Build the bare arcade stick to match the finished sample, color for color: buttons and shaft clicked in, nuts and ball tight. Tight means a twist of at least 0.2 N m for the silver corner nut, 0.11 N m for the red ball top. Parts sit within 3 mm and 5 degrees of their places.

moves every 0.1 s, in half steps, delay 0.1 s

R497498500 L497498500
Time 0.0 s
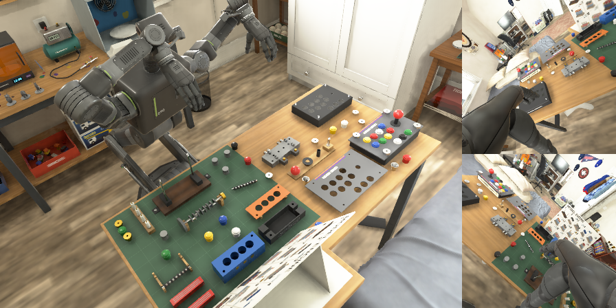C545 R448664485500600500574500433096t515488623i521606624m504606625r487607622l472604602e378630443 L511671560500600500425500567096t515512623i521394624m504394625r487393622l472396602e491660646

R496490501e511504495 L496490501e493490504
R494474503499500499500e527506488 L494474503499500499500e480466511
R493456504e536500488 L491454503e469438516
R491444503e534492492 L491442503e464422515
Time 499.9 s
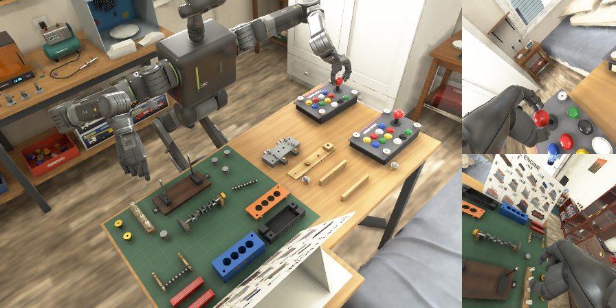C545 R415685422500600500537500407019t514523624i515571626m506543574r490541566l478539560e341667477 L595707557500600500413500451039t515481624i524427625m506426625r490460566l479461559e572657623

hold
Lt500495500i500505500m500505500
Lt500500499i500505500m500505500
Lt500501500i500502500m500501500
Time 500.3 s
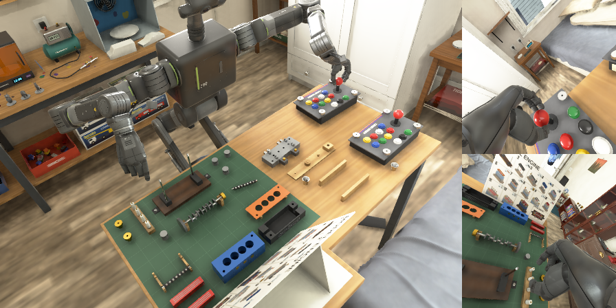C545 R415685422500600500537500407019t514523624i515571626m506543574r490541566l478539560e341667477 L595708557500600500413500451031t515477625i524431625m506431625r490460566l479461559e572656623

Lt500494499m500502499r500500499
Lt501487498i499503499m500504498r500500497l500499498
Lt501483496i499506498m500506497l501500497
L500500500500524500500t501485497m500506498r500500497l501499497
L502500501500566500500i499507499m500507498r500500497l501499497
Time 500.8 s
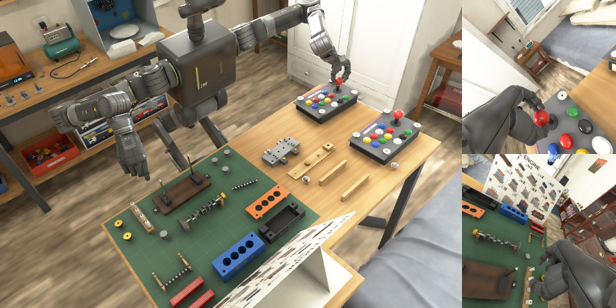C545 R415685422500600500537500407019t514523624i515571626m506543574r490541566l478539560e341667477 L595708557500600501412500453028t515475624i524432625m506432625r490460563l479461557e572656623

L502498501499600502500r500500497
L501498503500614500500r500500497l500500498
L499500502498614499500i499507498r500500497l500500498e436566585
L500500500498608499500
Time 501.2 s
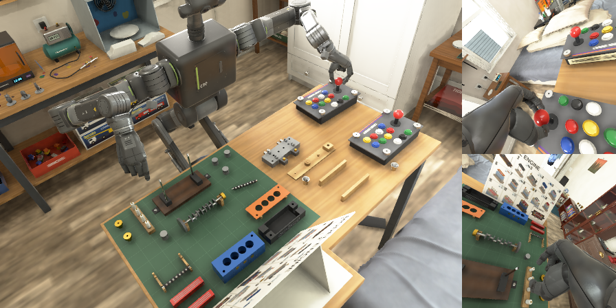C545 R415685422500600500537500407019t514523624i515571626m506543574r490541566l478539560e341667477 L595708557500600501402499519028t516475624i524432626m506432625r490460560l479460554e565665638

L500500500498606499500r500499498l500499498e453552546
L500498500497602501500
L500500500497602501500
L502500501499600502500r499499499l500499499
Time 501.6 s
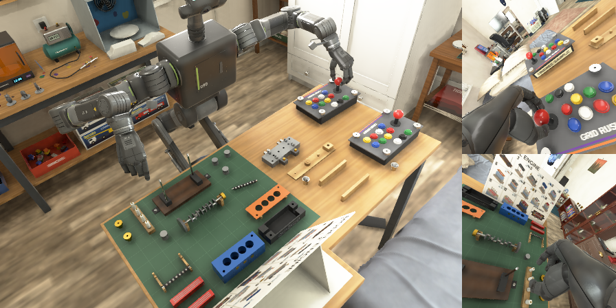C545 R415685422500600500537500407019t514523624i515571626m506543574r490541566l478539560e341668477 L595708557500600501440500580028t516475624i524432625m506432625r490459557l479459552e556674648

L502500501500600500500e516492484
L501500498500604500500
L500500500499610502500r500499499
L502500501501616503500
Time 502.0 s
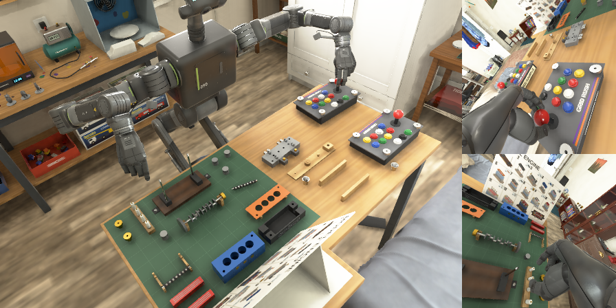C545 R415685422500600500537500407019t514523624i515571626m506543574r490541566l478539560e341668477 L595708557502600500507499600028t516475624i524432625m506432625r490458557l478458551e558673646

L502500501501618503500
L500498500502616501500
L500498500502614501500e547446404
L500498500502616501500
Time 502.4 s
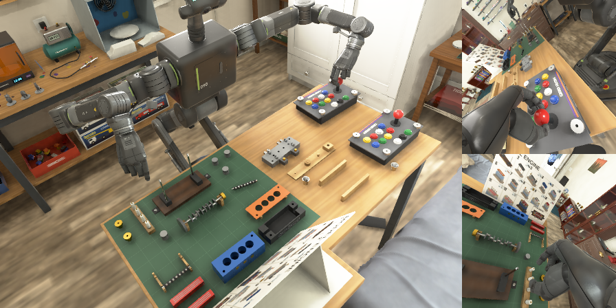C545 R415685422500600500537500407019t514523624i515571626m506543574r490541566l478539560e341668477 L595708557501600499577499564028t516475624i524432625m506432625r490457556l478458551e568662632

L500498500502616501500e534460402
L500498500502616501500t499487497i499508498
L500498500500616500500e518476423
L500498500500616500500
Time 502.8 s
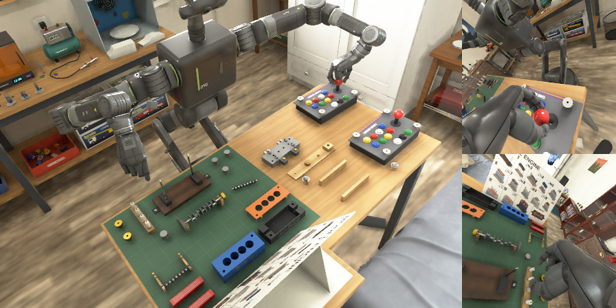C545 R415685421500600500537500407019t514523624i515571626m506543574r490541566l478539560e341668477 L595708557500600499599500487028t515475624i524432625m506432625r490457556l478458551e575654613

L500498500501612498500e503468449
L500498500503582499500
L501498503502540501500e497480486
L501498503
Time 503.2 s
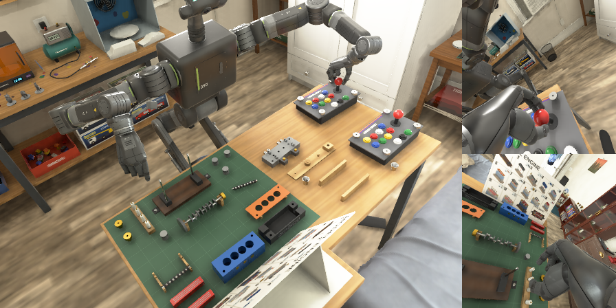C545 R415685421500600500537500407019t514523624i515571626m506543574r490541566l478539560e342668477 L595708557500600500570500429028t515475625i524432625m506432625r490457556l478458551e577649603

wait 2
Lt500491498i499505499m500505499
Lt500498500i500501500m500501500
Lt500501500i500499500m500499500
Lt500501500i500499500m500499500
L500500500t500501500i500498500m500498500
Lt500502500i500497500m500497500
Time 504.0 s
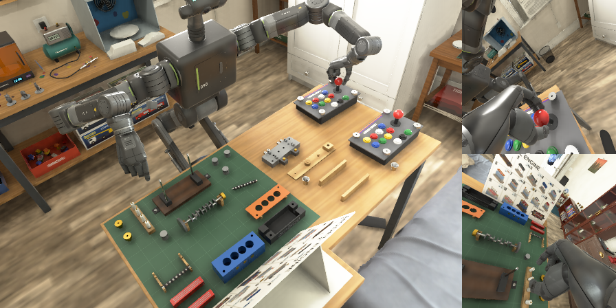C545 R415685421500600500537500407019t514523624i515571626m506543574r490541566l478539560e341668477 L595708557499600500570500428032t514477625i524431626m506430626r490457556l478458551e576648602

Lt500504500i500496500m500496500r500501502l500501501
Lr500501504l501503503
Lt501502500l501502505
Lt501500500r500501506l500501503
Ll500500502
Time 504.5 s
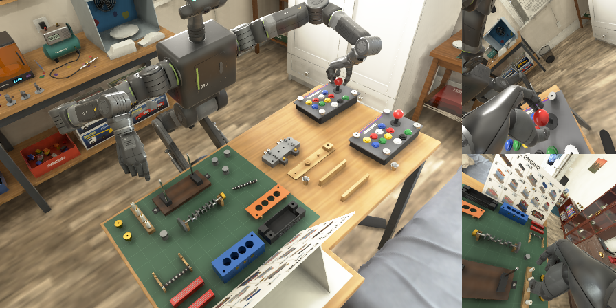C545 R415685421500600500537500407019t514523624i515571626m506543574r490541566l478539560e341668477 L595708557499600500570500428039t514481625i524427626m506426626r490458560l479461554e576648602

Lr500501505l500500502
L500498500498486499500r500500502
L499500502498446499500r500500502l501500502
L501500503500408500500e496514536
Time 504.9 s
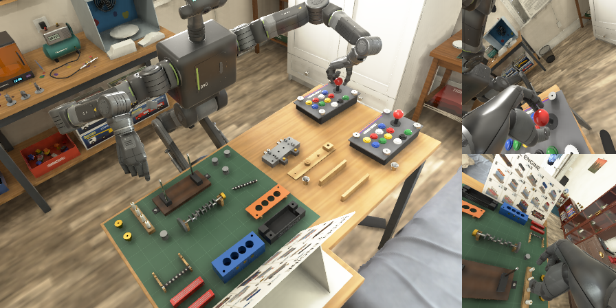C545 R415685421500600500537500407019t514523624i515571626m506543574r490541566l478539560e341668477 L595708557500600500572500430039t515480625i524427626m506426626r490460565l478461557e576648603

L501500503500388500500l500500502
L502498501500386500500
L499498502499384502500l500500501
L499498502499386502500
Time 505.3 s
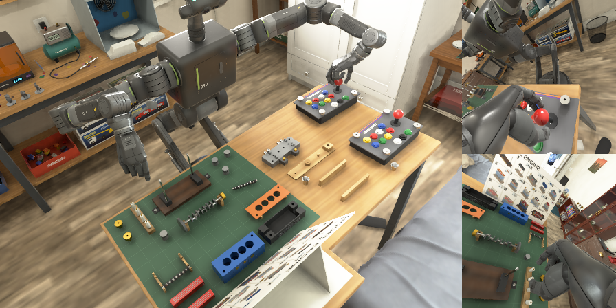C545 R416685421500600500537500407019t514523624i515571626m506543574r490541566l478539560e341668477 L595708557501600500600499494039t515480625i524427626m506426626r490460566l478461559e575652612

L499498502498386499500
L499498502498386499500
L497498501498384499500
L498496499498386499500
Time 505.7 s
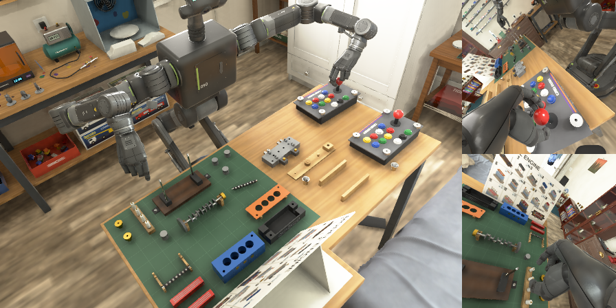C545 R415685422500600500537500407019t514523624i515571626m506543574r490541566l478539560e341668477 L595708557500600501573499568039t515480625i524427626m506426626r490460566l478461559e569660631

L498496499498388499500
L500498500498392499500
L498498499498396499500
L499498497498398499500e470528528
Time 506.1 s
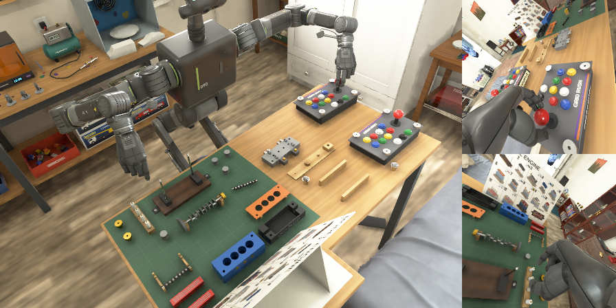C545 R415685422500600500537500407019t514523624i515571626m506543574r490541566l478539560e341668477 L595708557500600501503499600039t515480625i524427626m506426626r490460566l478461559e559671645

L499498497500398500500
L501498498500398500500
L501500498500400500500
L501498498500398500500
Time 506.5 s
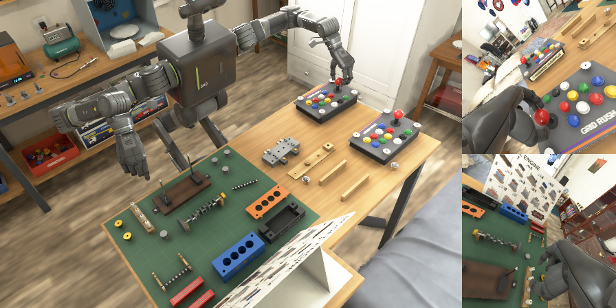C545 R415685422500600500537500407019t514523624i515571626m506543574r490541566l478539560e341668477 L595708557500600501437499577039t515480625i524427626m506426626r490460566l478461559e555674649

L501498498500394500500
L501500498500390500500
L501500498502386501500
Re502500501 L501500498502384501500e560438396
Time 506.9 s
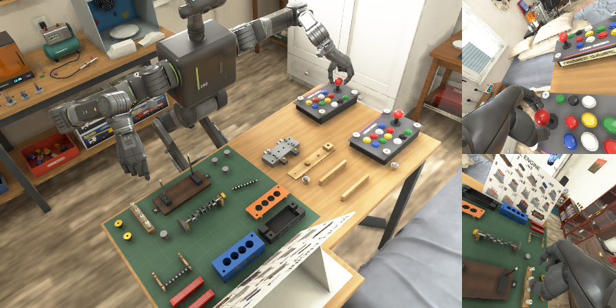C545 R415685422500600500537500407019t514523624i515571626m506543574r490541566l478539560e341668477 L595708557500600499401500515039t515480625i524427626m506426626r490460566l478461559e563666640

L501500498503400499500
L502498501504442498500
hold
L501498503
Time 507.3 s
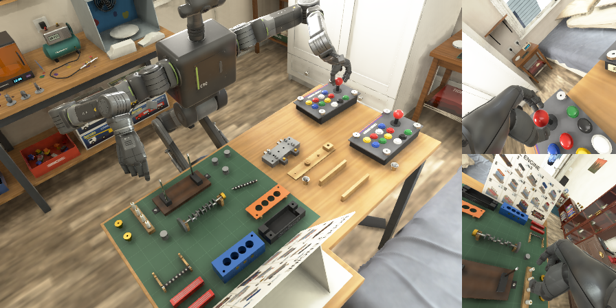C545 R415685421500600500537500407019t514523624i515571626m506543574r490541566l478539560e341668477 L595708557501600500412501452039t515480625i524427626m506426626r490460566l478461559e572657624

L500498500501500503500
hold
hold
Lt500497500i500502500m500503500
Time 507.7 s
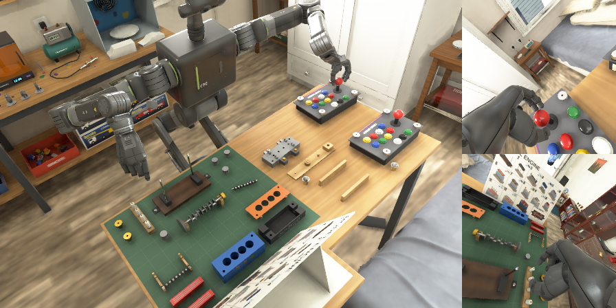C545 R415685422500600500537500407019t514523624i515571626m506543574r490541566l478539560e341668477 L595708557500600500413500451039t515480625i524427626m506426626r490460566l478461559e572657623

Lt500494500i500506500m500506500
Lt500494500m500506500
Lt500494500i500506500m500506500
Lt500497499i499502499m500502499
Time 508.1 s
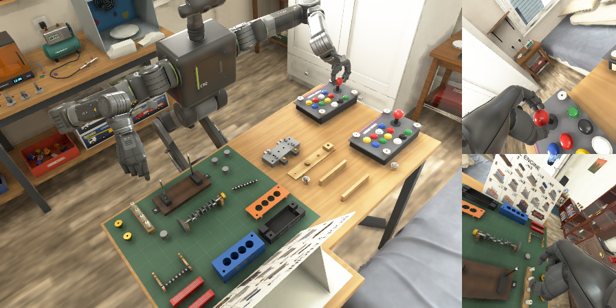C545 R415685422500600500537500407019t514523624i515571626m506543574r490541566l478539560e341668477 L595708557500600500413500451031t515477625i524431626m506430626r490460566l478461559e572657623

Lt500492498i499504499m500504498r500500499l500500499
Lt501486496i499506498m500506497r500500497l501500497
Lt501484496i499507498m500508497
L502498501500502500500i499507498r500500497l501499497
L502498501500536500500i499508498r500500497
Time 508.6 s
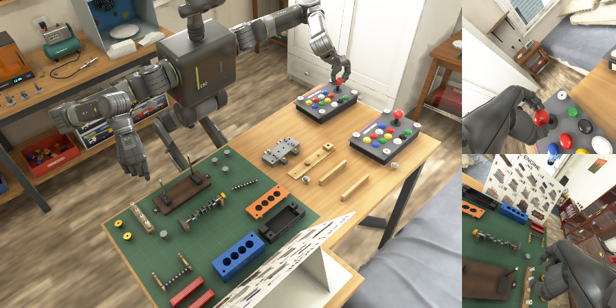C545 R415685422500600500537500407019t514523624i515571626m506543574r490541566l478539560e341668477 L595708557500600500413500451028t515475624i524432625m507432625r490460564l479461557e572657623

L500498500500580500500r500500497l500500498
L499498502498608499500i499507499r500500497l500500498
L499498502498614499500e437562598
Re502502501 L499498502498612499500r500499497l500499498
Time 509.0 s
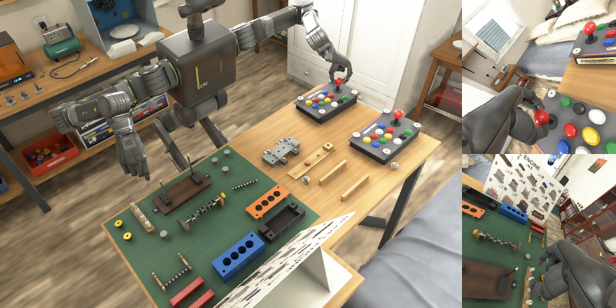C545 R415685422500600500537500407019t514523624i515571626m506543574r490541566l478539560e341668477 L595708557500600501400500505028t515475624i524432625m507432625r490460560l479460554e567663635

L500498500500610500500e443558563
L502498501500604500500
L502498501497602501500i499508498r500499498l500499499
L502498501497602501500
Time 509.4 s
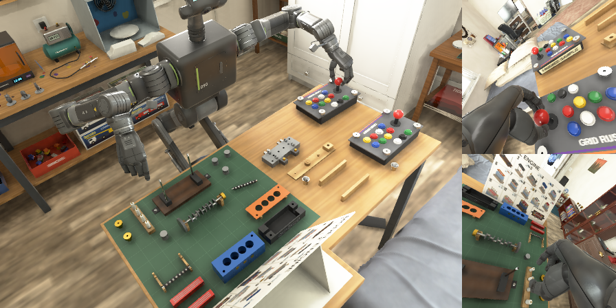C545 R415685422500600500537500407019t514523624i515571626m506543574r490541566l478539560e341668477 L595708557500600501430499572028t516475624i524432626m507432625r490459558l478459552e557673647

L500498500499600502500e504504493
L501498498500600500500r499499499
L503498499499604502500
L502498501499608502500
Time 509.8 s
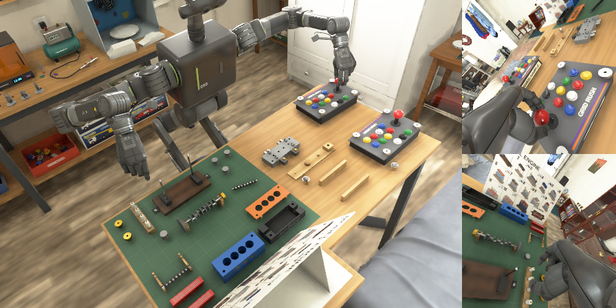C545 R415685422500600500537500407019t514523624i515571626m506543574r490541566l478539560e341668477 L595708557501600501493499600028t516475624i524432626m507432625r490458556l478458551e557674647

L500498500499612502500
L500498500500614500500
L502498501502616501500
L502498501502616501500
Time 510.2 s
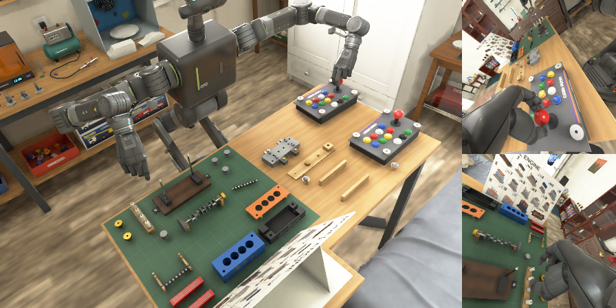C545 R415685422500600500537500407019t514523624i515571626m506543574r490541566l478539560e341668477 L595708557501600499566500575028t516475624i524432626m507431625r490457556l478458551e566664636

L500498500502616501500e540456400
L500498500502616501500
L500498500503614499500e524468410
L500498500503616499500t499486497
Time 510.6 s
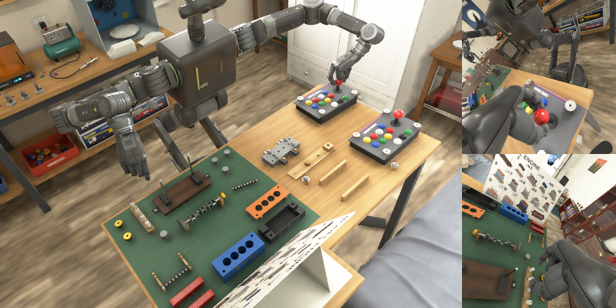C545 R415685422500600500537500407019t514523624i515571626m506543574r490541566l478539560e341668477 L595708557500600498600500504028t516474624i524432626m507431625r490457556l478458551e574655617

L500496500503616499500e511476433
L500498500503612499500e504468447
L500496500503576499500
hold
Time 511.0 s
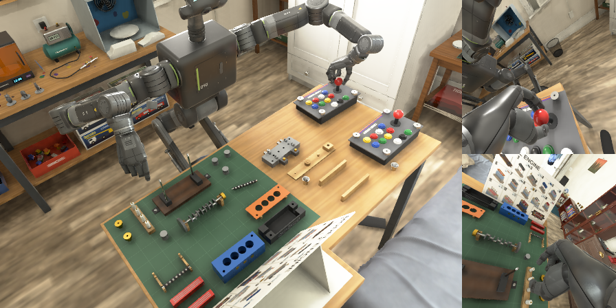C545 R415685421500600500537500407019t514523624i515571626m506543574r490541566l478539560e342668477 L595708557500600499574499433028t515475625i524432626m507431625r490457556l478458551e577650604

hold
hold
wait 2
L499496502
Lt502486496e498492499
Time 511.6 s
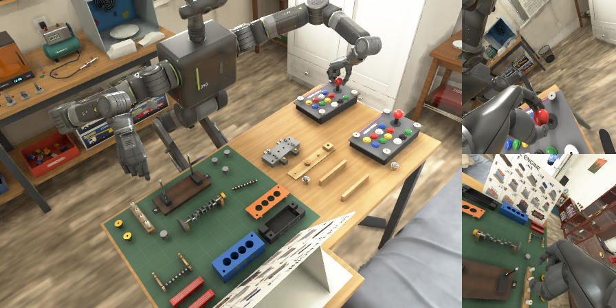C545 R415685422500600500537500407019t514523624i515571626m506543574r490541566l478539560e341668477 L595708557500600500570500428028t514475625i524432626m507431625r490457556l478458551e577649603

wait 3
Lt501492498i499504499m500504499
Lt500499500i500501500m500501500
Lt500501500i500499500m500499500
Lt500501500i500498500m500498500
Lt500501500i500498500m500498500
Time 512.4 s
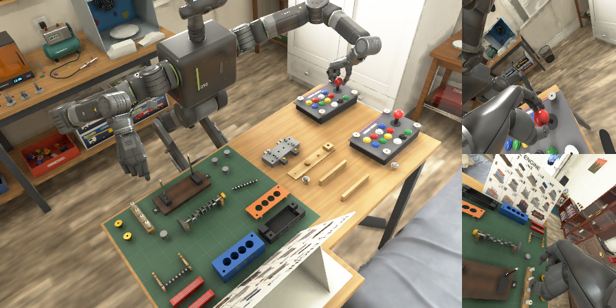C545 R415685421500600500537500407019t514523624i515571626m506543574r490541566l478539560e341668477 L595708557500600500570500428031t515477625i524431626m507430626r490457556l478458551e576648603

Lt500502500i500497500m500497500
Lt500504500i500496500m500497500r500502502l500501502
Lt500503500r500502506l500501503
Lr500500505
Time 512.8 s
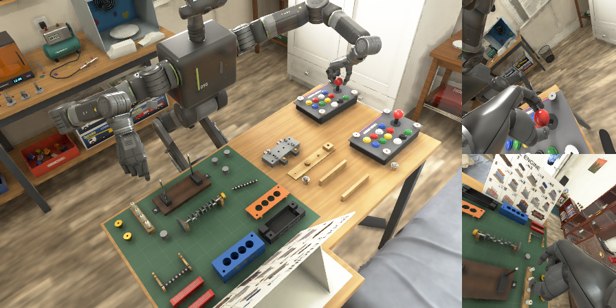C545 R415685421500600500537500407019t514523624i515571626m506543574r490541566l478539560e341668477 L595708557500600500570500428038t514480625i524427626m507427626r490459557l478459552e576648603

Lr500500503l501501505
Lr500500502
Lr500500502l501501504
L499500502500480500500r500500502l500500502
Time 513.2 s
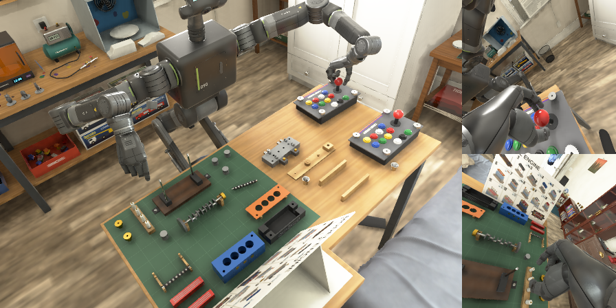C545 R415685421500600500537500407019t514523624i515571626m506543574r490541566l478539560e341668477 L595708557500600500570500428039t514481625i524426626m507426626r490459562l479460558e576648603

L499500502500438500500r500500502
L501498503500404500500r500500502l500500501e496512536
L501498503499388502500
L500498500499386502500r500501501
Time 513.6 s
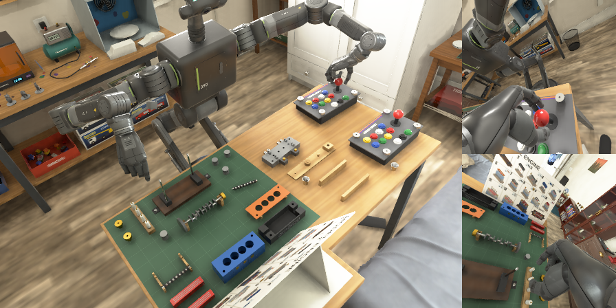C545 R415685421500600500537500407019t514523624i515571626m506543574r490541566l478539560e341668477 L595708557500600500595500468039t514481625i524426626m507426626r490459565l478461559e576650606

L499498502500386500500
L499498502498384499500
L499498502498384499500
L500498500498386499500
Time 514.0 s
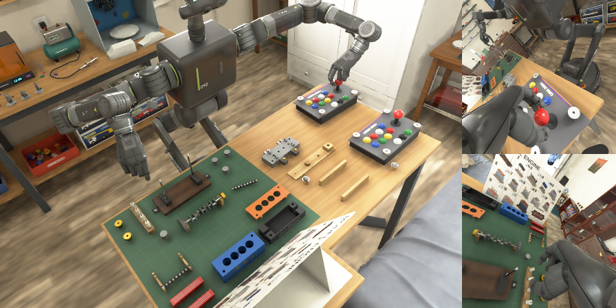C545 R415685422500600500537500407019t514523624i515571626m506543574r490541566l478539560e341668477 L595708557501600500588499547039t514481625i524426626m507426626r490460566l478461560e573656622

L500498500498386499500
L498498499498386499500
L498498499498386499500
L498498499498392499500
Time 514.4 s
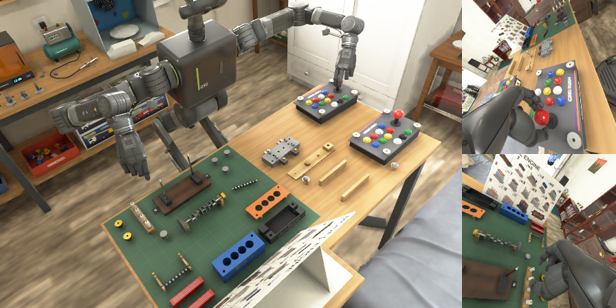C545 R415685422500600500537500407019t514523624i515571626m506543574r490541566l478539560e341668477 L595708557500600501528499596039t514481625i524426626m507426626r490460566l478461560e563667640

L498498499498396499500
L498498499498400499500
L499498497499400502500
L501498498499398502500e502500497
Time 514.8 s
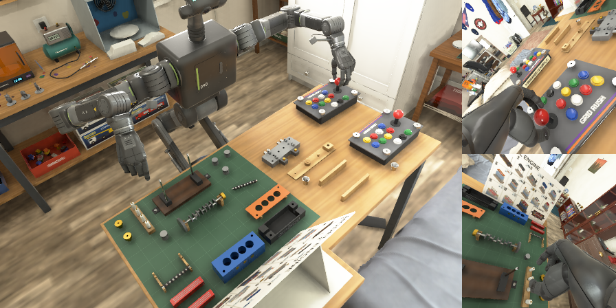C545 R415685422500600500537500407019t514523624i515571626m506543574r490541566l478539560e341668477 L595708557501600501456499590039t514481625i524426626m507426626r490460566l478461560e555674649

L501498498500400500500
L501498498501396498500
L501500498500394500500
L502500497500388500500
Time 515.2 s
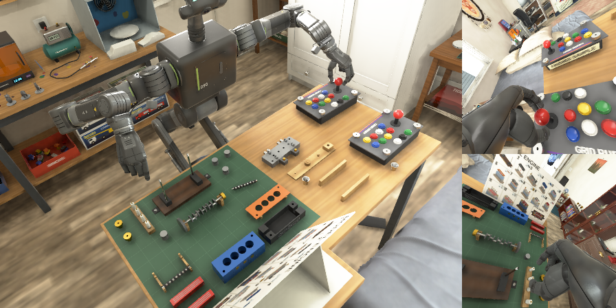C545 R415685422500600500537500407019t514523624i515571626m506543574r490541566l478539560e342668477 L595708557500600500408500540039t514481625i524426626m507426626r490460566l478461560e558671646

L501500498502384501500e564440403
Re501496503 L501500498503384502500e558434395
L502500501504408501500
L502498501503450499500
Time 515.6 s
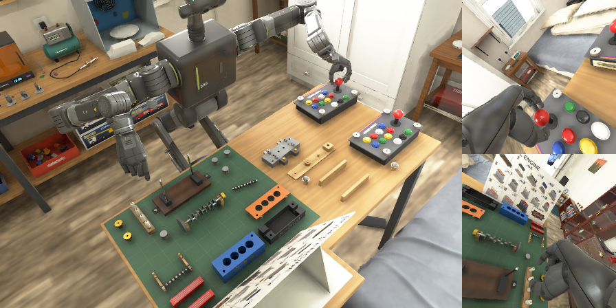C545 R415685422500600500537500407019t514523624i515571626m506543574r490541566l478539560e341668477 L595708557500600499407499463039t514481625i524426626m507426626r490460566l478461560e570660629

hold
L501498503502498501500
hold
L500500500t501497500i499504500m500504500
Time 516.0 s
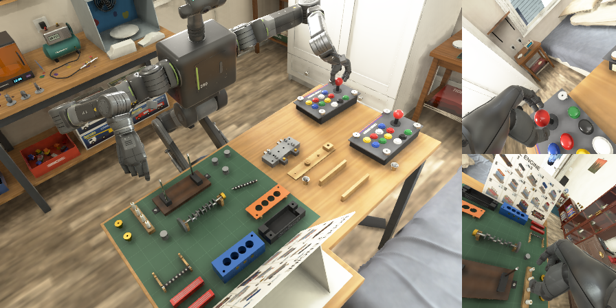C545 R415685422500600500537500407019t514523624i515571626m506543574r490541566l478539560e341668477 L595708557500600500413500451039t514481625i524426626m507426626r490460566l478461560e572657623

Lt501494500i499506500m500506500
Li500506500m500506500
Lt500495500i500506500m500506500
Lt500498499i500502499m500502499
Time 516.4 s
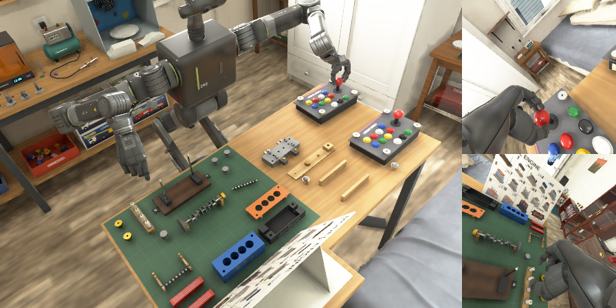C545 R415685422500600500537500407019t514523624i515571626m506543574r490541566l478539560e341668477 L595708557500600501413500451030t515477625i524432626m507432626r490460566l478461560e572657623

Lt500492498i499504499m499504498r500500499l501500499
Lt501487497i499506498m499506497r500500497l501500497
Lt501485496i499508498m500507497
L500498500500508500500r500500497l501500497
L500498500500544500500m500507498r500500497
L500498500499586502500t501486497l500500498
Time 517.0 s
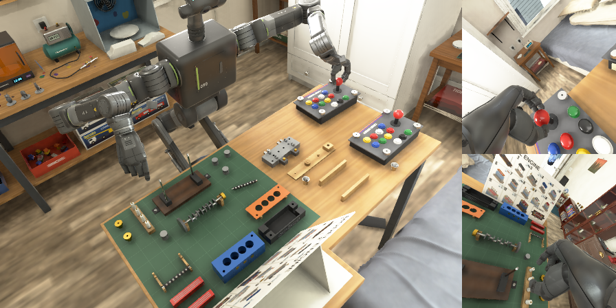C545 R415685422500600500537500407019t514523624i515571626m506543574r490541566l478539560e341668477 L595708557500600501412500453028t515475624i524432625m507432625r490460563l479461557e572657624

L499498502497610501500r500500497l500500498
L499498502498614499500e437562595
L500498500498610499500r500499497l500499498
L498498499498608499500e446556556
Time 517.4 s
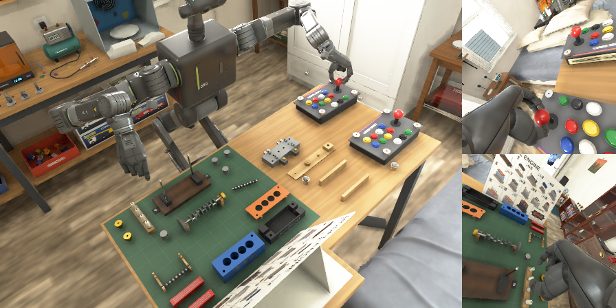C545 R415685422500600500537500407019t514523624i515571626m506543574r490541566l478539560e341668477 L595708557499600501402499518028t516475624i524432625m506432625r490460559l479461554e563667640

L500498500498604499500
L500498500498602499500i499508498r500499499l500499498
L500498500499600502500
L500498500499600502500
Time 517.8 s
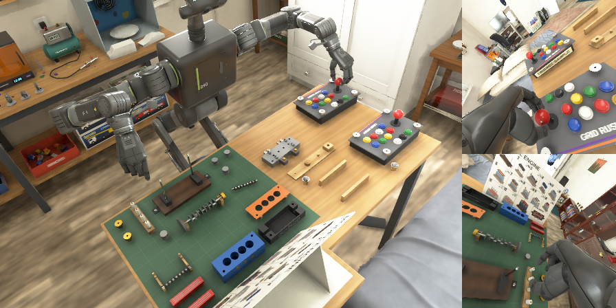C545 R415685422500600500537500407019t514523624i515571626m506543574r490541566l478539560e341668477 L595708557501600501440500580028t516475624i524432625m506432625r490459557l478459552e555675649

L500498500499602502500r500499499
L500498500500608500500
L500498500500612500500
L500498500501614503500
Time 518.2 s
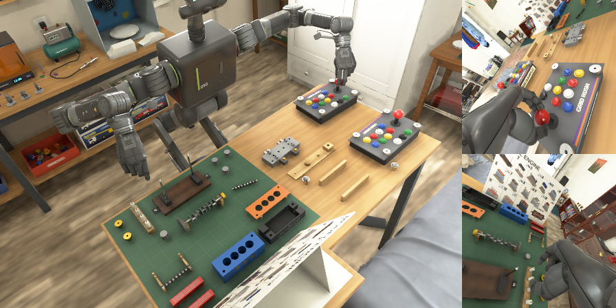C545 R415685422500600500537500407019t514523624i515571626m506543574r490541566l478539560e341668477 L595708557501600500508500600027t516475624i524432625m506432626r490458556l478459551e559671645

L499498502501616503500e554444418
L499498502502618501500
Re501496503 L499498502502618501500e546446401
L499498502502616501500
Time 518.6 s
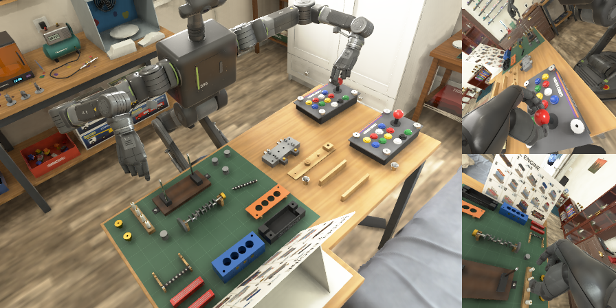C545 R415685422500600500537500407019t514523624i515571626m506543574r490541566l478539560e341667477 L595708557501600499577500564027t515475624i524432625m506432626r490458556l478459551e569661630

Re502500501 L500498500500616500500e530464407
L499498502500616500500
L499498502501614498500
Re502500501 L499498502501614498500e507474442
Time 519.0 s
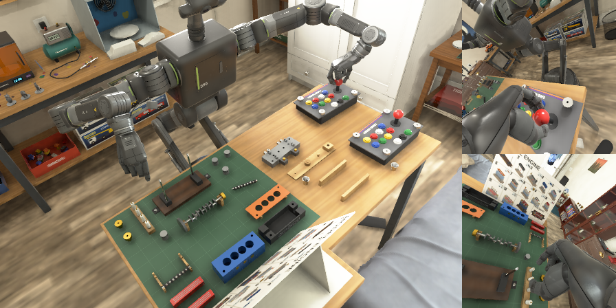C545 R415685421500600500537500407019t514523624i515571626m506543574r490541566l478539560e341667477 L595708557500600499599500487028t515475624i524432625m506432626r490458556l478459551e576653612

L499498502502602501500e500464457
L501496503502562501500
hold
hold
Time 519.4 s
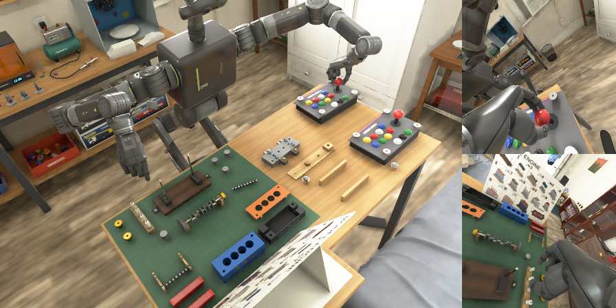C545 R415685421500600500537500407019t514523624i515571626m506543574r490541566l478539560e341667477 L595708557499600500570500429028t515475624i524432625m506433625r490458556l478459551e576649603

hold
Lt501487497i499507498r499499500
Lt500494499i500503499m500503499r500499500
L500498500t500501500i500499500m500499500r500501500
Lr500501500
Lt500501500i500498500m500498500
Lt500502500i500498500m500498500
